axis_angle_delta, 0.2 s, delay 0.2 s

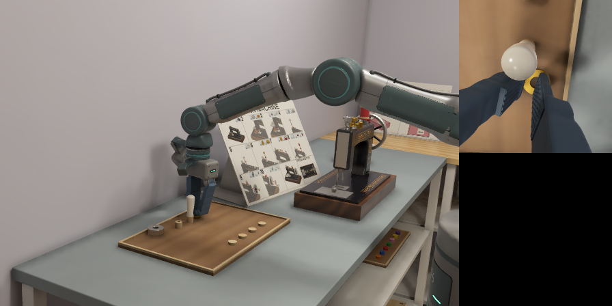R 744 -228 24, 0 1 -100, 79 -62 0, 13. Base. Camera 514 1173 521, 10 -97 -23, -99 -12 5

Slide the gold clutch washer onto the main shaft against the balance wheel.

position: -1.2 1.7 -0.2; rotation: 0.69 0.73 -0.03 0.1
base: 0.0 0.0 0.0
